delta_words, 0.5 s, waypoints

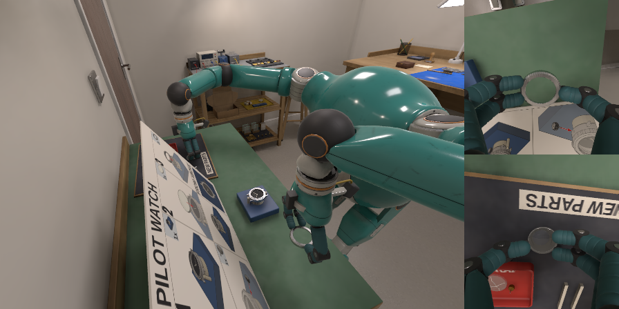R -175 455 652, 1 100 -2, 44 -2 -90, 24, tips 0 -22 129, 12 20 131, -12 19 131. L 118 387 253, 0 100 0, 16 0 -99, 39, tips 0 29 130, 12 -28 130, -12 -28 131. Base. Camera 479, -3 57 82, 100 5 0

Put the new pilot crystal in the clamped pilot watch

R down 4 tipaway 0 close 2t500502501i500499500m500500500 L right 0 close 14t500493498i500506498m500506498 B500500500
